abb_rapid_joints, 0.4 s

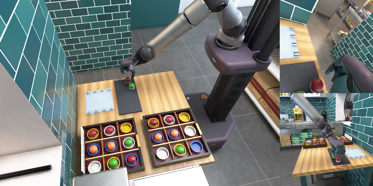R joints -33 52 -28 94 -35 20 91, 627 39 69, 3 -2 -100, 75 -66 3, 31, tips 15 15 124, 15 78 125, 6 44 75, -10 40 67, -22 39 60. Torso joints 680. Base. Camera 660 815 831, -8 -64 -77, -99 13 0
MoveAbsJ [-32.9,51.9,-28.0,93.9,-35.0,19.7,91.2], vmax, fine, tool0;
g_MoveTo 30.7;
Set_thumb [15.1,15.3,124.5];
Set_index [15.0,78.3,125.4];
Set_middle [6.3,43.6,74.6];
Set_ring [-9.7,40.2,66.6];
Set_little [-21.7,39.2,59.9];
Set_torso [679.6];
Set_base [0.0,0.0,0.0];

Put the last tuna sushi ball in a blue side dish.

MoveAbsJ [-33.1,53.3,-28.4,93.7,-35.5,18.8,92.6], vmax, fine, tool0;
g_MoveTo 30.9;
Set_thumb [15.1,15.1,124.5];
Set_index [15.0,78.5,125.5];
Set_middle [6.3,42.8,74.1];
Set_ring [-9.7,40.2,66.7];
Set_little [-21.5,39.3,60.0];
Set_base [0.1,0.0,0.0];
